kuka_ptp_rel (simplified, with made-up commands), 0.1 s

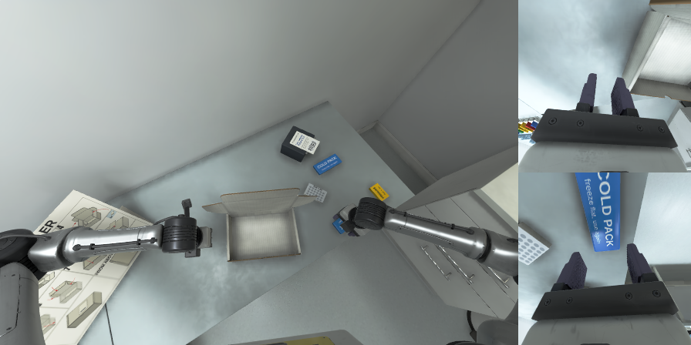R joints 28 69 -73 122 49 -67 117, 298 -339 65, 0 0 -100, -86 -52 0, 66. L joints 56 49 -96 136 52 -85 89, 285 172 150, 0 0 -100, -1 -100 0, 27. Torso joints 444. Base. Head -6 66. Camera 219 -6 790, 40 -4 -91, -11 -99 0

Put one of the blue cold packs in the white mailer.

R: PTP_REL {A1 -0.09, A2 0.18, A3 0.07, A4 -0.20, A5 0.16, A6 0.22, A7 0.20}
L: PTP_REL {A1 -0.02, A2 0.07, A3 0.03, A4 0.22, A5 -0.01, A6 -0.11, A7 0.11}
